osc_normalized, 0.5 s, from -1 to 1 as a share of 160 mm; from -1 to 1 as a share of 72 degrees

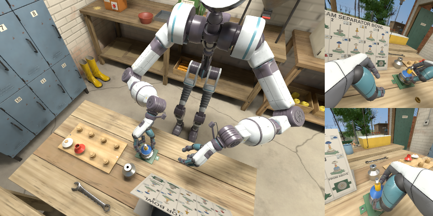R 718 -122 66, 41 39 -82, 72 -69 3, 35, tips 21 19 153, 22 94 155, 9 55 83. L 679 81 93, -1 -70 -71, -100 1 0, 19, tips 21 -30 153, 22 -85 155, 9 -54 93. Base. Camera 1013 90 899, -56 -23 -79, -40 92 2

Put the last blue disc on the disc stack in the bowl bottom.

[0.000, -0.001, -0.002, -0.007, 0.003, 0.000, 0.37, -0.002, -0.044, 0.008, -0.005, 0.042, 0.005, 0.000, 0.000, 0.000, 0.000, 0.000, 0.000, 0.000, 0.000, 0.000, 0.68, 0.000, 0.000, 0.000, 0.000, 0.000, 0.000, 0.000, 0.000, 0.000, 0.000, 0.000, 0.000]
